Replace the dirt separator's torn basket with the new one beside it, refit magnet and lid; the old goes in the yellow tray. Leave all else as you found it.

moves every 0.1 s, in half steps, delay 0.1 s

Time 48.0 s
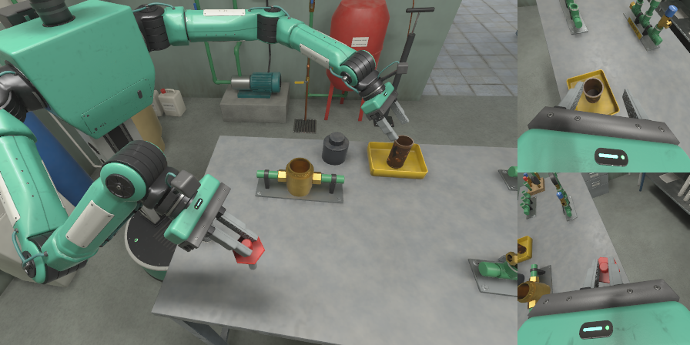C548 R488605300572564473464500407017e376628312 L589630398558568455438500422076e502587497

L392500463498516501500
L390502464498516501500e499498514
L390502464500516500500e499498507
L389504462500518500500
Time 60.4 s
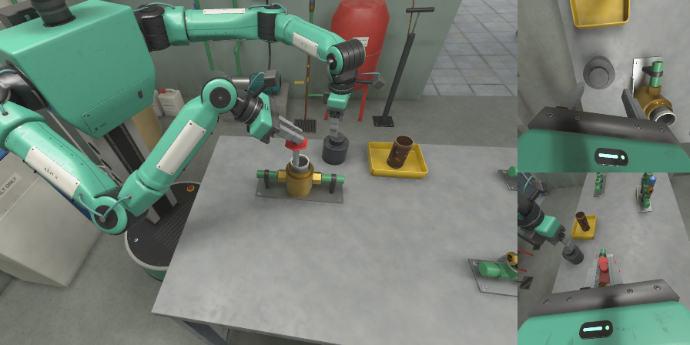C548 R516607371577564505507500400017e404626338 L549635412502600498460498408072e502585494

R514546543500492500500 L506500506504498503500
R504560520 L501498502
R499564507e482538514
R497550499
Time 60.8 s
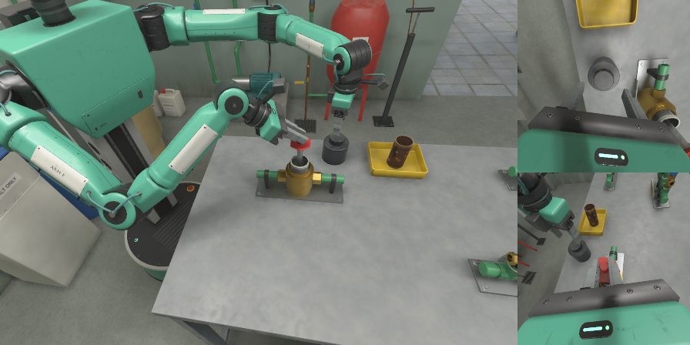C548 R519618379576564509511500401017e405629343 L551636413499600500461499408072e502585492

R496532500
R496518500
R497510499
R496504497
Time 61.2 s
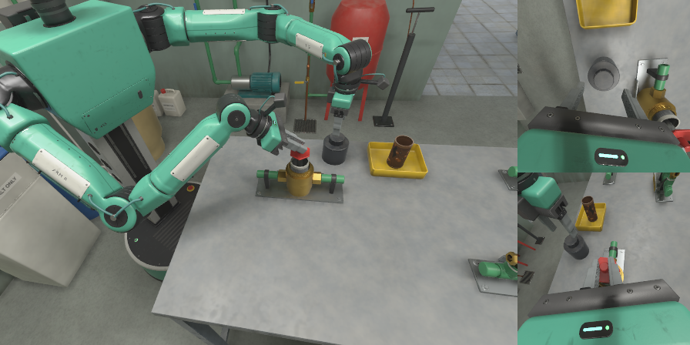C548 R519625380576564509511500401017e402634344 L551636413500600500461500408072e502585492

hold
hold
hold
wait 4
R497506499 L497508499502496499500
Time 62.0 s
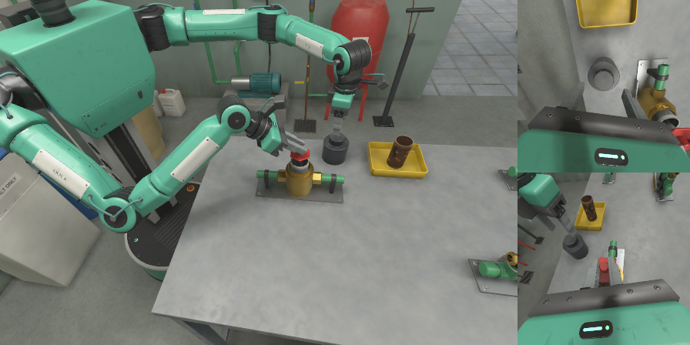C548 R519626379576564509511500401017e401635344 L551636413500600500461500408072e502585492

R497516499 L497522499502492499500
R496524497 L497540499500488500500
R497524499 L498550501499484498500
R497518499 L498544501499486498500
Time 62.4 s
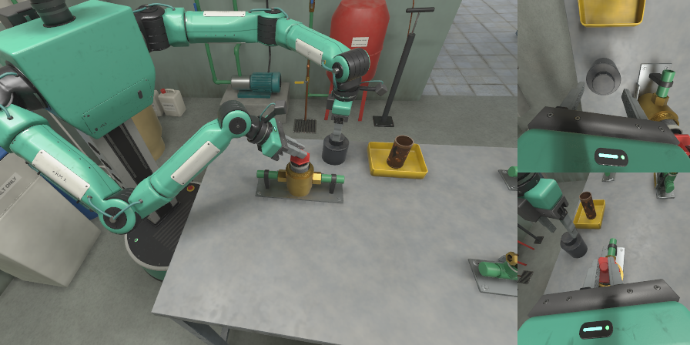C548 R519630379576564509511500401017e400636344 L551642413500600500468500405072e502587492

R496510500 L498532501500490500500
R496502500 L497518499500492500500
L496510500
hold
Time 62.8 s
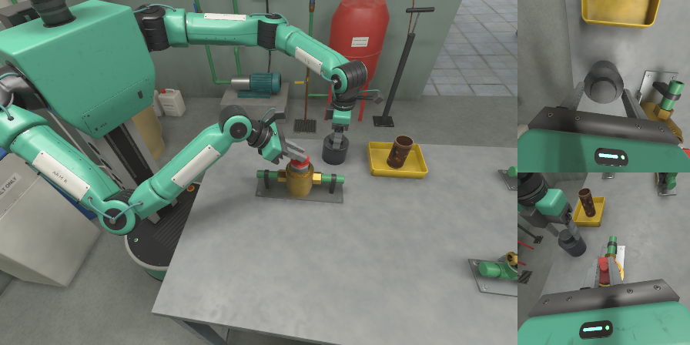C548 R519633379576564509511500401017e399638344 L551649413500600500475500403072e502591491

hold
R498498501500500500525 L497498499500500500463
R497498499
hold
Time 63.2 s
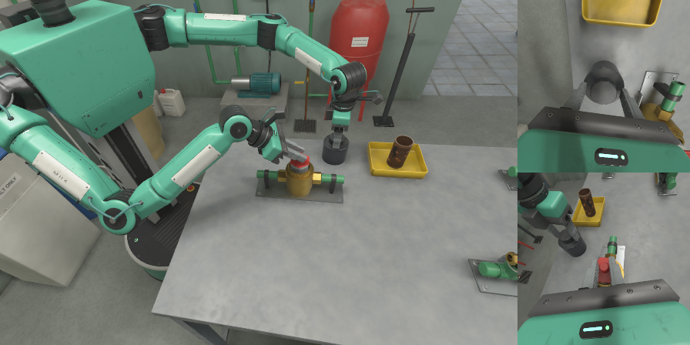C548 R519633379576564509511500401032e399637344 L551650413500600500475500403053e502591492

hold
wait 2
R496488500 L497484499500496500500
R491474500 L497468499500490500500
R484454500 L498442501499484498500
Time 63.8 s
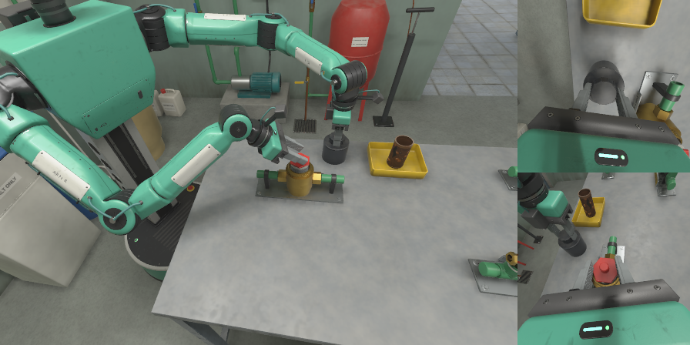C548 R519631379576564509511500401042e399637344 L551648413500600500477500403047e502591491

R477440499499500503500 L496418502499478498500
R464436501 L496396500500470500500
R448442505499498503500 L494388497500466500500
R428462509e487506489 L488392490500466500500
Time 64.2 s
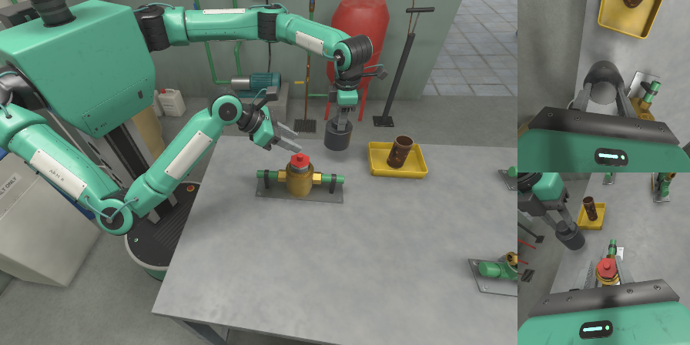C548 R513619379575565509511500401042e401633342 L551630413500600500496500400047e502585492

R414478512499500503500e476520490 L480398484502464499500
R406490514500500504500e468526487 L469414471502462499500
R404494515500500504500 L456432460500462500500
R416498513e470514478 L441454445500462500500
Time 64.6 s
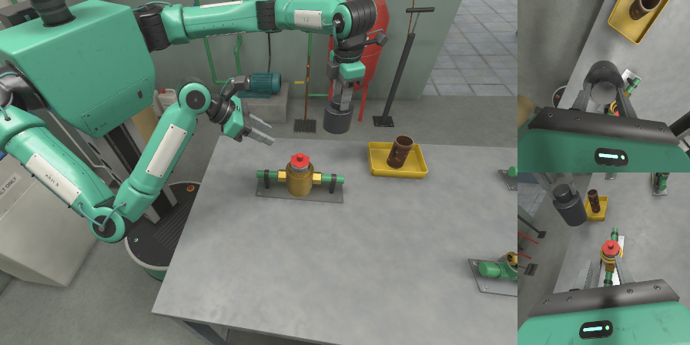C548 R495615382574567509512500401042e396636338 L547610408500600500523500403047e503576488

R432498509499500503500e477494460 L431472435500462500500e499486455
R451498506e484490466 L422488426500464500500e498492449
R466498505 L419498425500466500500
R478498505 L425502431500470500500
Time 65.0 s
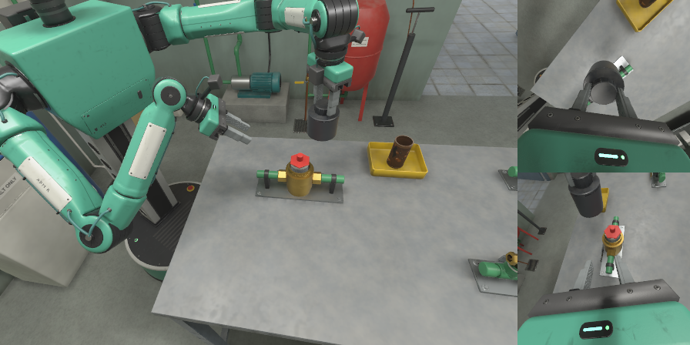C548 R483614384573568509512500401042e391637332 L532606394500600500549500413047e502573480

R486498503 L434502440500474500500
L451500456498480501500
R496498500 L466498471498486501500
L480498484500492500500
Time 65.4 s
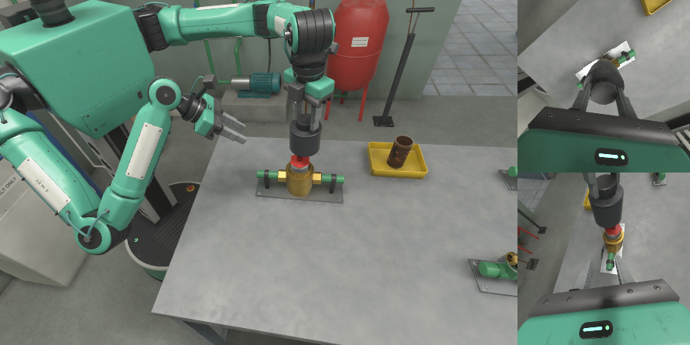C548 R480614384573568509512500401042e390637332 L520607382500600500564500423047e501573471

L485498490
L490498494500498500500
hold
hold
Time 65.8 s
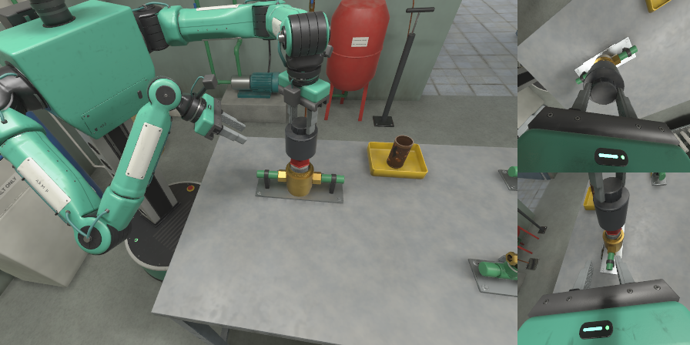C548 R480614384573568509512500401042e390637332 L518607380500600500566500425047e501573468

hold
L496496500
L496498500499498498500
L497506499499496498500
L497516499500492500500
L497532499500486500500
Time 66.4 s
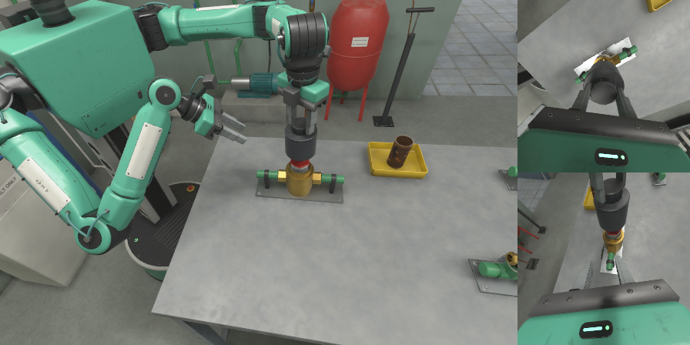C548 R480614384573568509512500401042e390637332 L518607380500600500567500426047e501574468

L497544499500480500500
L497546499500480500500
L497542499500482500500
L497534499
